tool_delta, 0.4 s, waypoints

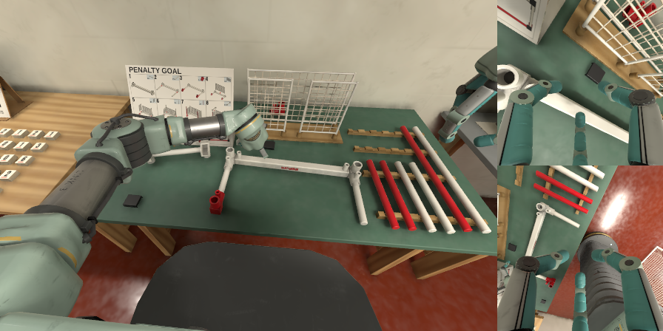R 361 225 271, 0 100 0, -19 0 -98, 40, tips 0 -28 147, 25 14 147, -24 14 147. L 32 524 555, 17 83 52, 47 -54 70, 63, tips 0 40 147, 34 -20 147, -34 -20 146. Base. Head 5 49. Camera 608, 0 76 65, 100 0 0

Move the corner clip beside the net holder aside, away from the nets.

R500500500500500500501t500500500i500500500m500500500 L494587560471505471499t500500500i500500500m500500500 B500500500
